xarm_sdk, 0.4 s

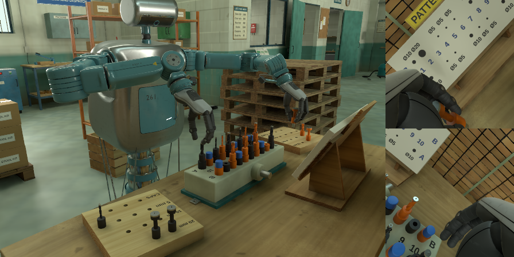R 542 -197 976, 0 0 -100, 99 -10 0, 28, tips 15 25 124, 24 68 126, 7 68 126. L 615 261 952, 0 0 -100, -100 8 0, 11, tips 15 -34 124, 24 -60 125, 6 -59 124. Base. Camera 1075 -812 1238, -65 71 -28, 74 67 -2
right.set_servo_cartesian([541.9, -196.6, 976.1, 179.9, 0.0, 84.1])
right.set_gripper_position(251)
right.move_thumb(15.4, 24.8, 124.2)
right.move_index(23.6, 68.4, 125.9)
right.move_middle(7.1, 67.8, 125.8)
left.set_servo_cartesian([615.1, 261.1, 951.6, 179.9, -0.1, -94.8])
left.set_gripper_position(94)
left.move_thumb(15.5, -34.2, 123.5)
left.move_index(23.7, -60.3, 125.1)
left.move_middle(5.9, -59.4, 124.5)
base.move(0.0, 0.0, 0.0)

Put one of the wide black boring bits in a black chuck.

right.set_servo_cartesian([577.3, -274.2, 990.0, 180.1, 0.2, 80.1])
right.set_gripper_position(255)
right.move_thumb(15.5, 24.4, 124.2)
right.move_index(23.3, 68.1, 125.9)
right.move_middle(6.1, 68.4, 124.8)
left.set_servo_cartesian([610.4, 170.0, 998.0, 179.9, 0.0, -93.3])
left.set_gripper_position(0)
left.move_thumb(17.4, -49.6, 118.5)
left.move_index(22.2, -52.0, 122.4)
left.move_middle(5.7, -51.4, 121.5)
base.move(0.0, 0.1, 0.0)
